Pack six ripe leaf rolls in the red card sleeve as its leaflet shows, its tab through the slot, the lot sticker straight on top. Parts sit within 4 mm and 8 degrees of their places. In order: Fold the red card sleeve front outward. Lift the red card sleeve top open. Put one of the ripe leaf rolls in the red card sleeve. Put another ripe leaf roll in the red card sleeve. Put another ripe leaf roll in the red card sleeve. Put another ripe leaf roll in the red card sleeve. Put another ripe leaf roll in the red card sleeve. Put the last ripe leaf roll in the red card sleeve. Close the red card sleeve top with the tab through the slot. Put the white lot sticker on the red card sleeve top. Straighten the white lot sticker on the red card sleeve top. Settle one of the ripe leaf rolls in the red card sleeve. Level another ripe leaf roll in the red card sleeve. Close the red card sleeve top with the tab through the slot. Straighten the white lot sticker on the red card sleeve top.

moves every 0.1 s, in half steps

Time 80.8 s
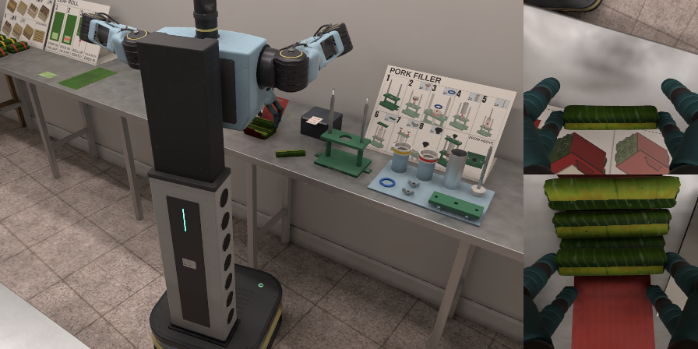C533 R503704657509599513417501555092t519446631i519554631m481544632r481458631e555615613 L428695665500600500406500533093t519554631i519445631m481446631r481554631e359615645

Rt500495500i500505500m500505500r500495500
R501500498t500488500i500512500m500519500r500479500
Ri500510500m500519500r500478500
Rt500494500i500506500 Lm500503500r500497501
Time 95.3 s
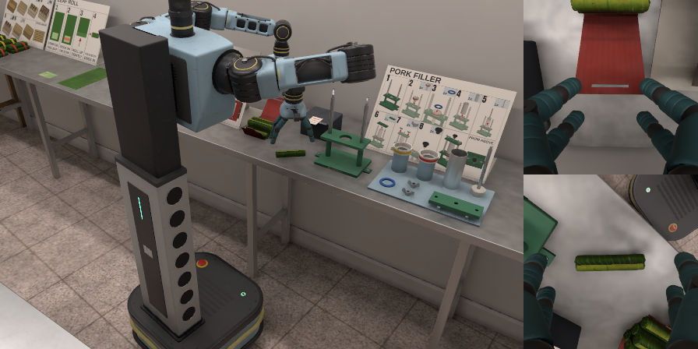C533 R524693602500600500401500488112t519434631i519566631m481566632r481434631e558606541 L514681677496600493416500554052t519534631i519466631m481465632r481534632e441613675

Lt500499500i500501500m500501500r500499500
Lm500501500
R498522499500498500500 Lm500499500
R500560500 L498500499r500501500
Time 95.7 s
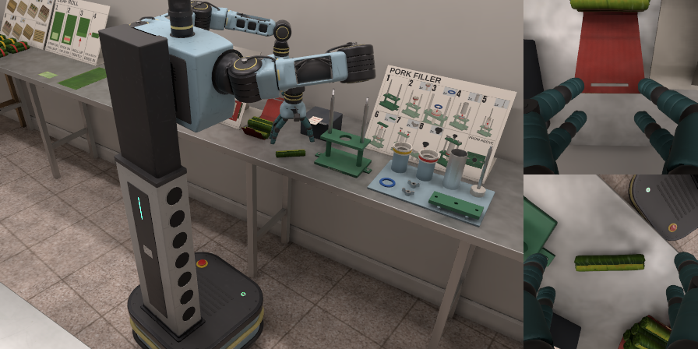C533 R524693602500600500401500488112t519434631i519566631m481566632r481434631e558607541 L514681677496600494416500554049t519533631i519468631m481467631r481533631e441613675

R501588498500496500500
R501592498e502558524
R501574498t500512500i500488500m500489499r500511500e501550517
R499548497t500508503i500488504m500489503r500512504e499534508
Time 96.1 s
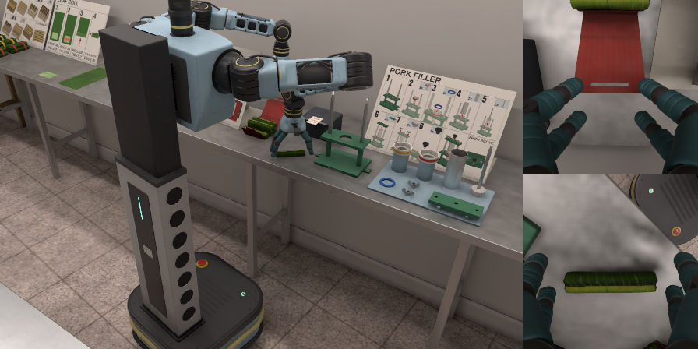C533 R524707602500600500401500486111t519437631i519564631m481563632r481437631e559614545 L514682677496600494416500554050t519533631i519467631m481467631r481533631e441613675

Rt500502500i500497500m500498500r500503500e499520504
Rt500502499i500498499m500503499r500498499
Rt500501498i500500498m500503499r500497499
Rt500502499i500498499
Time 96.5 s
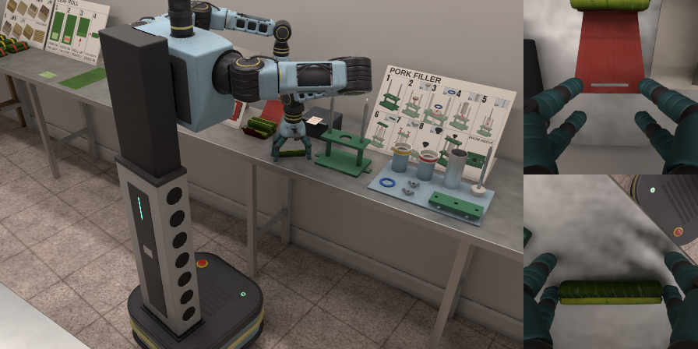C533 R524710602500600500401500487098t519443631i519557631m481562631r481438631e558617545 L514682677496600494416500554050t519533631i519467631m481467631r481533631e441613675

R498500499t500504501i500494501m500493502r500508502
Rt500517502i500474502m500472503r500529503
Rt500502500i500499500m500497500r500504500
Rt500506500i500490500m500486502r500514502
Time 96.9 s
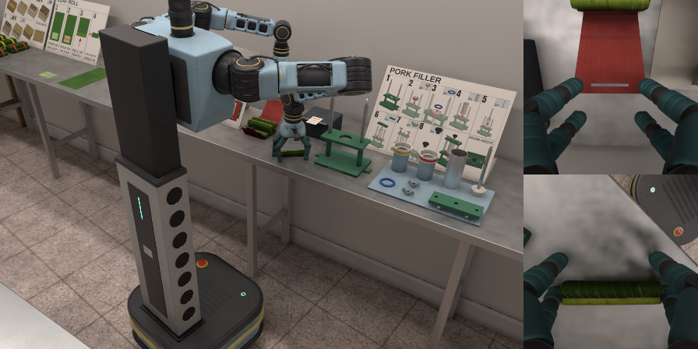C533 R524710602500600500401500487078t519451632i519546633m481558632r481442632e559617545 L514682677496600494416500554050t519533631i519467631m481467631r481533631e441613675

R498496499t500493499i500511498m500496499r500503499 L499494496
R494472504498502499500t500495499r500503499 L508464477
R488442511500506500500m500496499r500504499 L517426451e520462486
R466426539500522500500m500495499 L522394434e522448480
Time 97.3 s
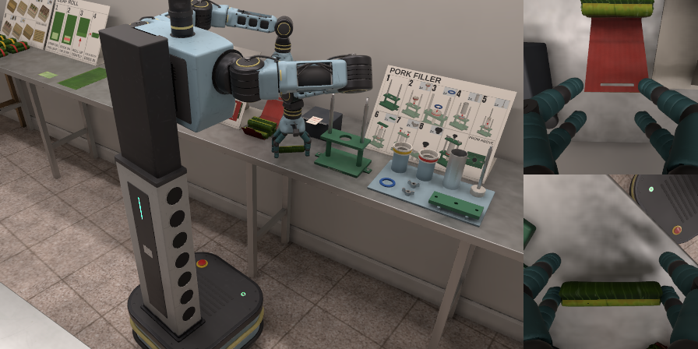C533 R523705603500600500401500489091t519446631i519553632m481557631r481443630e558615545 L516675673496600494416500554050t519533631i519467631m481467631r481533631e442611675

R441426569500538500500r500505500 L521378427e518440477
R417436596500552500500m500495500 L504370438e508438482
R405444612500558500500m500495501r500505501 L485366457e491438490
R400456616500560500500m500495501r500505501 L458366481e470436502
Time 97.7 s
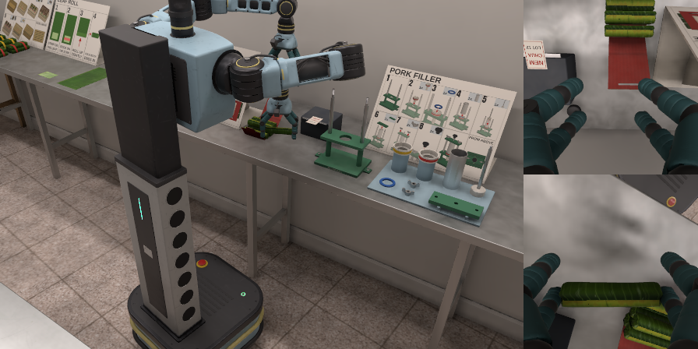C533 R511695618500600500401500517092t519446631i519554631m481556630r481444630e555612559 L517654663496600494416500554050t519533631i519467631m481467631r481533631e443601672

R397466617500560500500m500494502r500506501 L437368500
R396476619502560501500 L421372515
R398484615502558501500e417512615 L418380523
R424490586502542501500r500506502 L436414521
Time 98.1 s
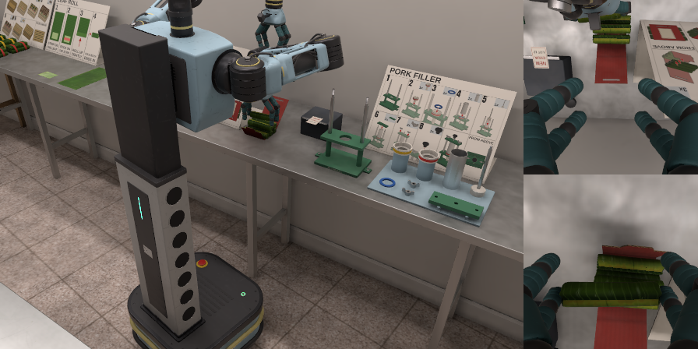C533 R495691637500600499412501548092t519446631i519554631m481555631r481444630e544613580 L506634666497600494416501554050t519533631i519467631m481467631r481533631e433592675

R456496549502524501500 L462450512
Rr500506502
Rm500494502
hold
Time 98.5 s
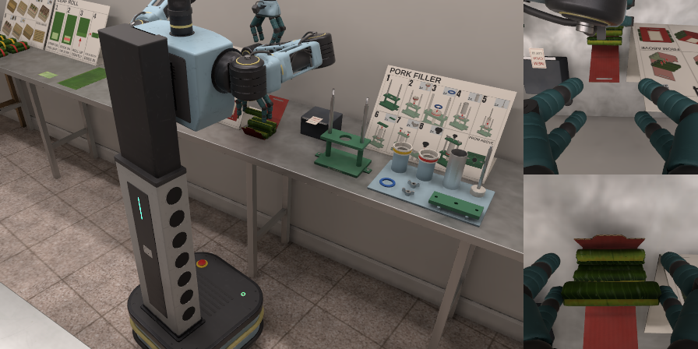C533 R491691641500600499416500554092t519446631i519554631m481555631r481445631e539613586 L503630667496600494416500554050t519533631i519467631m481467631r481533631e429589676

Rr500506501
Rm500494501
R499502497
R497528490503500499500 L499500497
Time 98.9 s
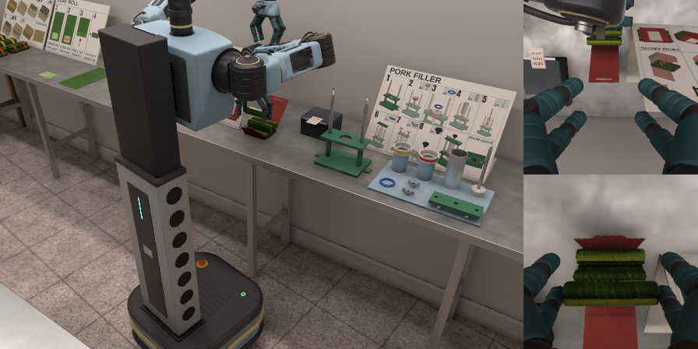C533 R491691641500600500416500554092t519446631i519554631m481554632r481445631e539613586 L502630667496600494416500554050t519533631i519467631m481467631r481533631e429589675

R493558483
R493572483
R496568488m500495500
R499546497
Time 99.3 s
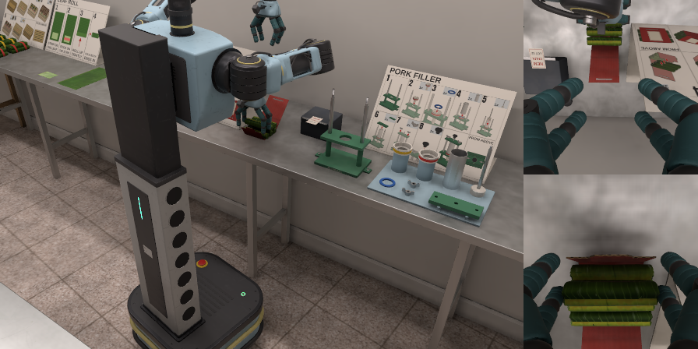C533 R491702639500600500416500554092t519446631i519554631m481554631r481446631e538618586 L502630667496600494416500554050t519533631i519467631m481467631r481533631e429589675

R500528500t500495500i500506500m500501501r500500501
R499514502t500488500i500512500m500510501r500491501
R500506500m500511501r500489501
Rm500510500r500490500
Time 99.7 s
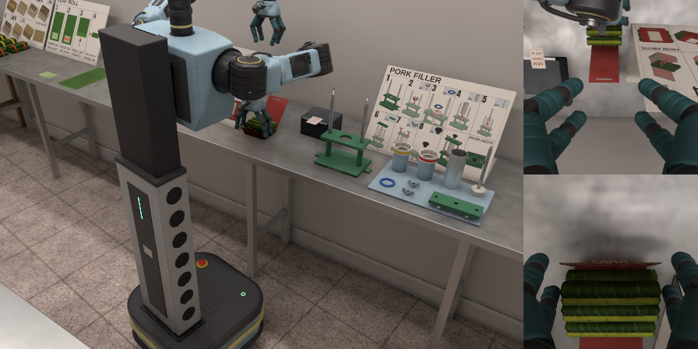C533 R491705640500600500416500554112t519434631i519565631m481563632r481437632e538621587 L502630667496600494416500554050t519533631i519467631m481467631r481533631e429589675

Rm500505499r500495499
hold
Rm500500499
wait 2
R499472497 L525536487
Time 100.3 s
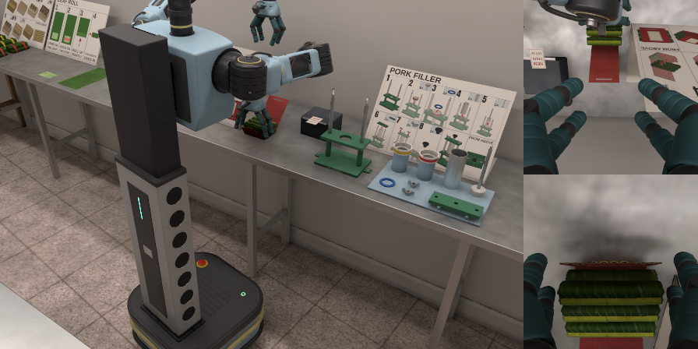C533 R491705640500600500416500554112t519434631i519566631m481566631r481434631e538621586 L503630667496600494416500554050t519533631i519467631m481467631r481533631e429589675

R497450495503500499500t500506500i500494500m500494500r500506500e508466496 L554574478
R488444479514500490500t500512500i500488500m500488500r500512500e511454491 L573608472e570546479
R474460458528500480500t500511500m500488500e506452494 L579620474e572552476
R459492433544500470500t500511499i500490499m500489499r500510499 L565628488e561556481
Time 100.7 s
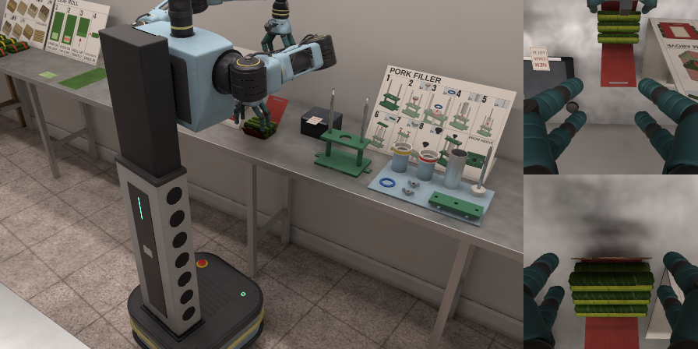C533 R489697636507599510416501554093t519446631i519555632m481554631r481445632e539615585 L514647663495600493416499554050t519533631i519467631m481467631r481533631e438595673

R450516424553500467500t500511499i500490499m500489499r500510499 L545634505e546566490
R459522440542500476500t500511500i500489500m500488500r500510500 L519636532e520564503
R474512466525500487500t500513500i500488500m500487500r500511500 L497634552
Rt500512500i500488500m500487500r500512500 L481630569
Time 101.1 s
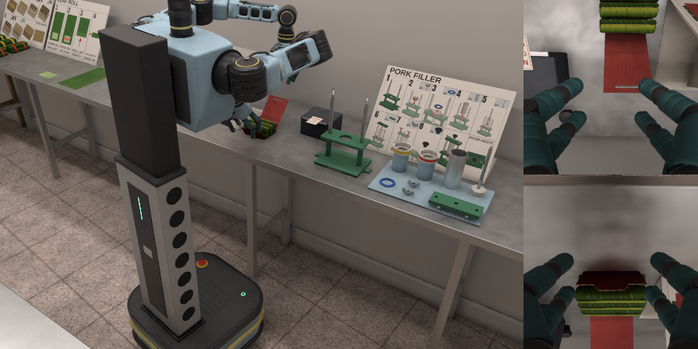C533 R483700628520593531416500554065t519461631i519542631m481541631r481457631e536613588 L517668668495600493416500554050t519533631i519467631m481467631r481533631e444605672

Rt500505500i500489500m500495500r500511500 L474620571
Rt500504500i500495500m500495500r500504500 L476586553
Ri500496500r500505500
Rt500504500i500495500m500494500r500505500
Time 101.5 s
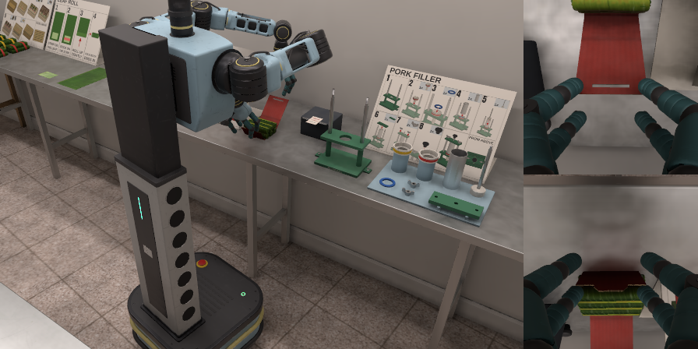C533 R483700628520593531416500554052t519466631i519535631m481534631r481465631e536613589 L514682677496600493416500554050t519533631i519467631m481467631r481533631e441613675

Rt500510498i500485497m500485497r500515497
Rt500503499i500495499m500495499r500505499
Rt500497500i500503500m500503500r500498500
R498510499 L500508500
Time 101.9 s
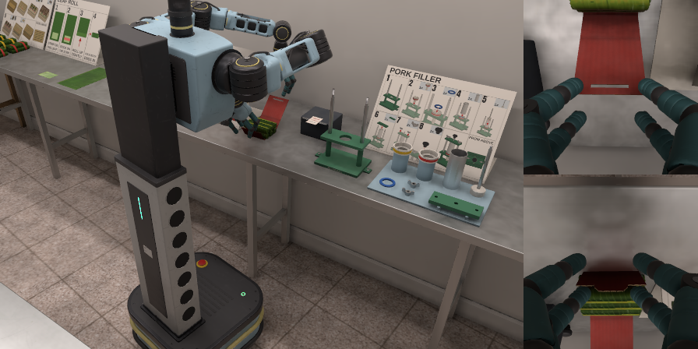C533 R483700628520593531416500554044t519469630i519530630m481529630r481470631e536613589 L514682677496600494416500554050t519533631i519467631m481467631r481533631e441613675

R499526497t500497501m500505501 L501524498
R499542497 L501540498
R499550497498500499500 L501548498
R503542503503500497500 L496544492499500502500
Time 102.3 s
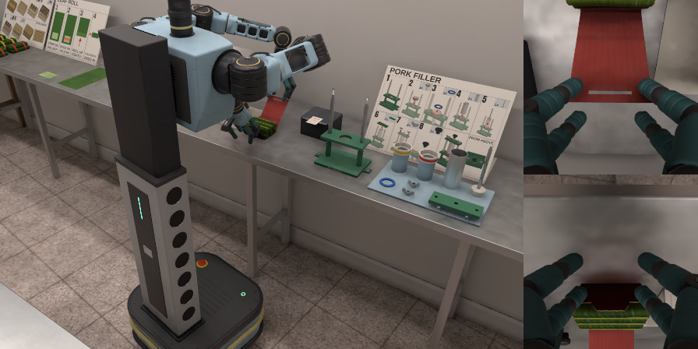C533 R483706628520593531416500554049t519467631i519533631m481533631r481468631e535616590 L514688677496600494416500554050t519533631i519467631m481467631r481533631e442616675

R508522513511500493500 L489530482494500504500
R513502519521500488500 L484510473492500506500
R514490522529500482500 L481490470490500505500e499496504
R514484522529500482500 L479478470490500505500e494484506
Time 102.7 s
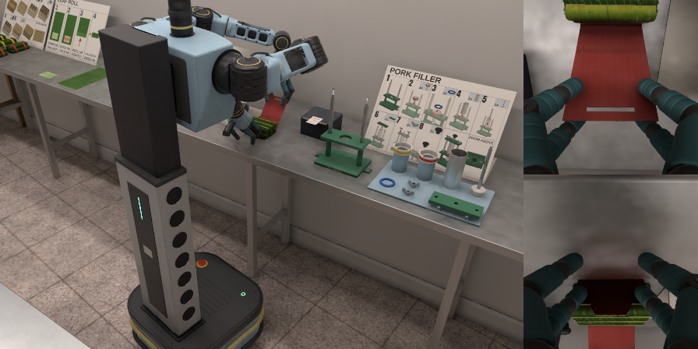C533 R485707631526587541416500554049t519467631i519533631m481533631r481468631e533618591 L512690673493599489416500554050t519533631i519467631m481467631r481533631e442618675

R514486522522500486500 L479472470491500508500e492482506
R511488518 L477472467491500508500
R509494511 L480472466489500507500
L476474460487500508500
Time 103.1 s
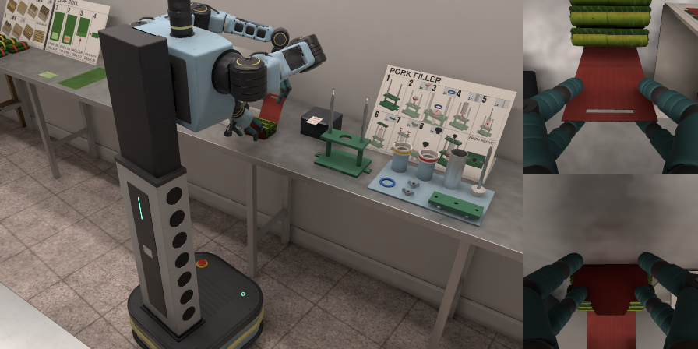C533 R487706634530583547416500554049t519467631i519533631m481533631r481468631e532618592 L509686668490598484416500554050t519533631i519467631m481467631r481533631e440615676

L469474449481500513500
L459478440480500514500
L456484430481500513500
L455494428484500509500
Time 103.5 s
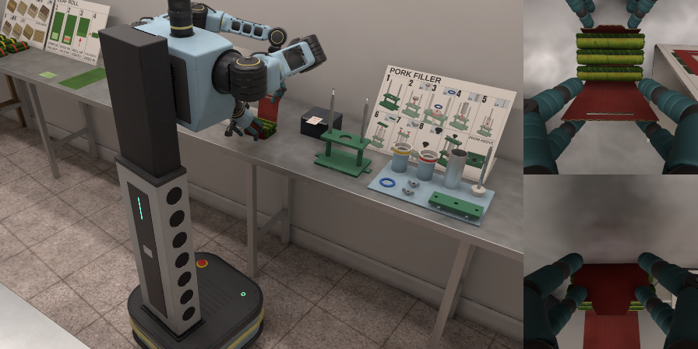C533 R487706634530583547416500554049t519467631i519533631m481533631r481468631e532618592 L503682658483595475416500554050t519533631i519467631m481467631r481533631e437615677

L455504428e479502512
L455518432e481504513
L460528438e487504508
L465538448
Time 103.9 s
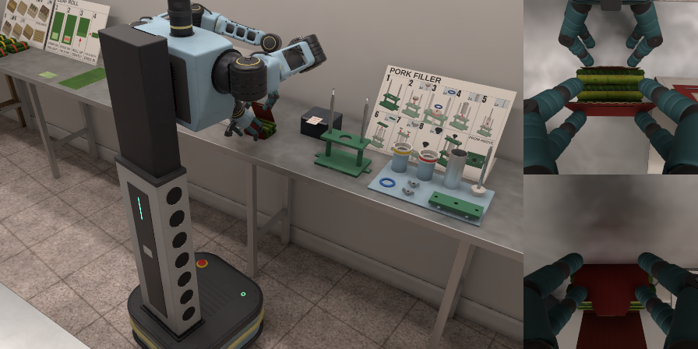C533 R487706634530583547416500554049t519467631i519533631m481533631r481468631e532618592 L496685648482594472416500554050t519533631i519467631m481467631r481533631e433615679

L474540459
Rr500499500 L481542470
Rm500501500 L487542481
L493540489
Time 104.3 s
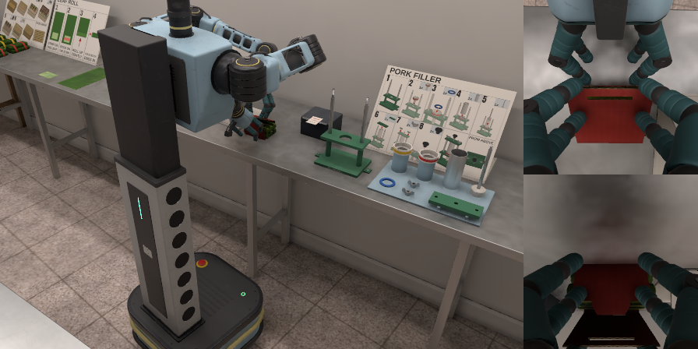C533 R487706634530583547416500554049t519467631i519533631m481533631r481467631e532618592 L493692643482594472416500554050t519533631i519467632m481467631r481533631e432618680

L497526495i500501499
L497514497
hold
hold
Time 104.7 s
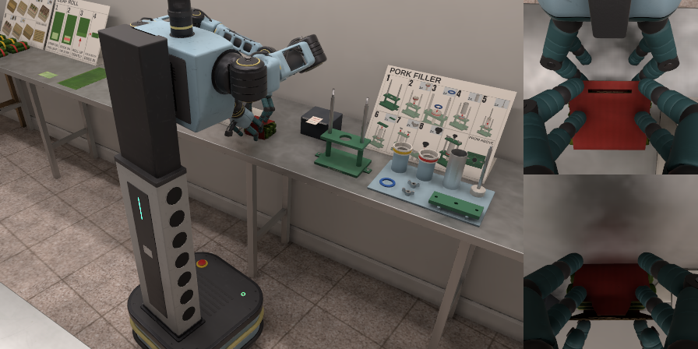C533 R487706634530583547416500554049t519467631i519533631m481533631r481467631e532618592 L492694643482594471416500554049t519533631i519468631m481467631r481533631e433620680

hold
hold
Lr500501500
Rm500500501
hold
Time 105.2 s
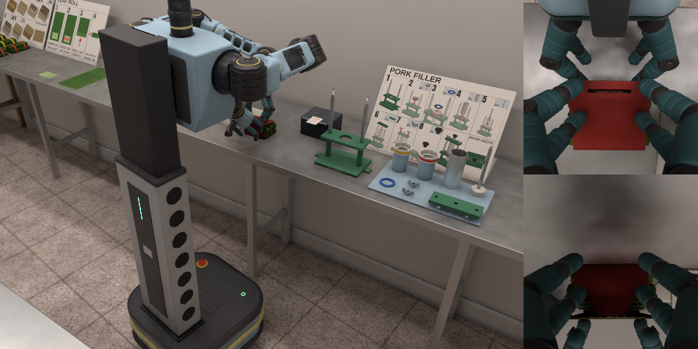C533 R487706634530583547416500554049t519467631i519533631m481533631r481467631e532618592 L492694643482594471416500554049t519533631i519468631m481467631r481533631e433620680

L501498498
R499502497
R499508497 L501504498
R499510497 L499508497
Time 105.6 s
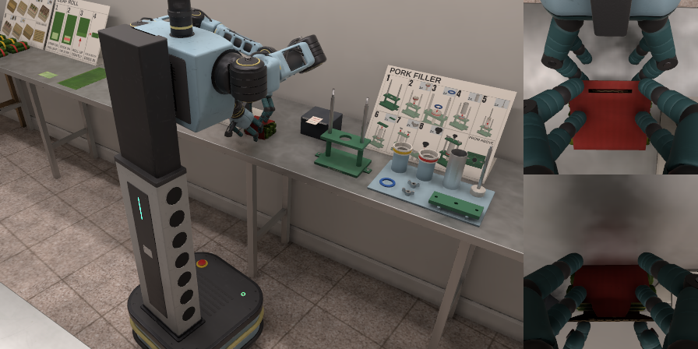C533 R487706634530583547416500554049t519467631i519533631m481533632r481467631e532618592 L493695643482594471416500554049t519533631i519468631m481467631r481533631e433620679

Rm500500499
hold
hold
hold
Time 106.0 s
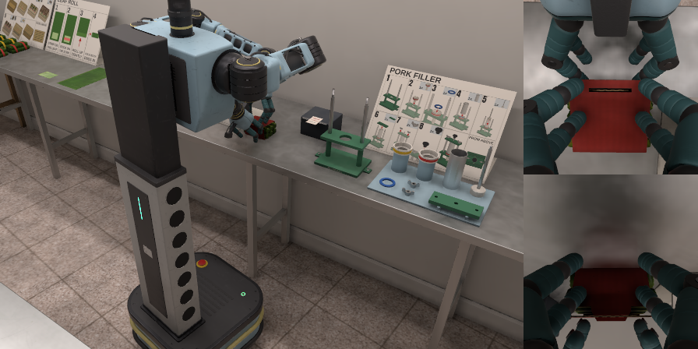C533 R487707634530583547416500554049t519467631i519533631m481533631r481467631e532619592 L492695643482594471416500554049t519533631i519468631m481467631r481533631e433620679

R500504500 L500506500
R502508501 L501512503
R501508503 L503514503
L503514505
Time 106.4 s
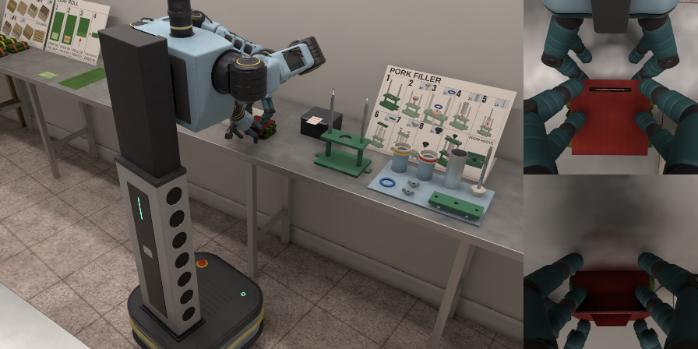C533 R487708634530583547416500554049t519467631i519533631m481533631r481467631e531619592 L493697643482594471416500554049t519533631i519468631m481467631r481533631e433621679

hold
L501508503r500499500
R496500492
R492502487 Lm500499500
